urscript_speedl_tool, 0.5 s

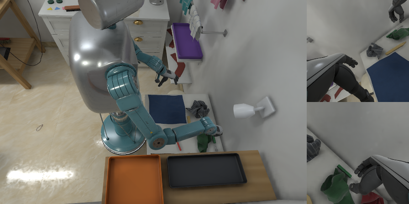R 438 945 338, 0 100 0, 100 0 7, 32, tips 15 23 124, 21 70 126, 4 70 125. L 161 847 645, 0 100 0, -97 0 -24, 96, tips 15 12 123, 21 -106 124, 4 -106 125. Base. Camera 1079, 7 86 51, 100 -8 0

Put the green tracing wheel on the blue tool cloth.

speedl(in_tool([-0.008, 0.065, 0.031, 0.00, 0.00, 0.00]), a=5) # right
rq_move(169) # right
set_thumb([0.000, 0.000, 0.000]) # right
set_index([0.000, 0.000, 0.000]) # right
set_middle([0.000, 0.000, 0.000]) # right
speedl(in_tool([0.000, 0.000, 0.000, 0.00, 0.00, 0.00]), a=5) # left
rq_move(0) # left
set_thumb([0.000, 0.000, 0.000]) # left
set_index([0.000, 0.000, 0.000]) # left
set_middle([0.000, 0.000, 0.000]) # left
set_base([0.000, 0.000, 0.000])
